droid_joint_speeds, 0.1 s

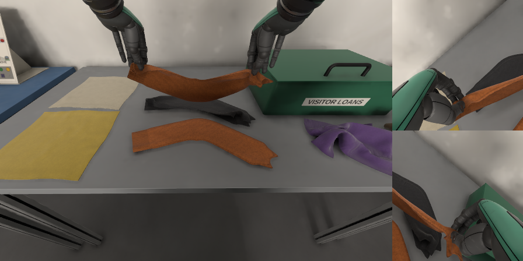R joints 138 45 -96 98 82 -79 53, 626 -149 164, -1 1 -100, 100 1 -1, 0, tips 16 44 121, 21 58 125, 4 55 124, -13 53 122, -28 54 109. L joints 134 41 -92 90 79 -80 50, 657 148 165, 0 1 -100, -100 -1 0, 0, tips 17 -44 122, 21 -58 125, 4 -59 125, -13 -53 122, -28 -55 109. Torso joints 90. Base. Head 0 23. Camera 247 0 313, 72 0 -69, 0 -100 0

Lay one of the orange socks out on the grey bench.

[-0.13, 0.13, -0.05, 0.27, -0.16, 0.10, 0.17, 1.00, 0.000, 0.000, 0.000, 0.000, 0.000, 0.000, 0.000, 0.000, 0.000, 0.000, 0.000, 0.000, 0.000, 0.000, 0.000, -0.15, 0.09, -0.05, 0.19, -0.14, 0.12, 0.13, 1.00, 0.000, 0.000, 0.000, 0.000, 0.000, 0.000, 0.000, 0.000, 0.000, 0.000, 0.000, 0.000, 0.000, 0.000, 0.000, 0.000, 0.000, 0.000, 0.00, 0.00, 0.00]
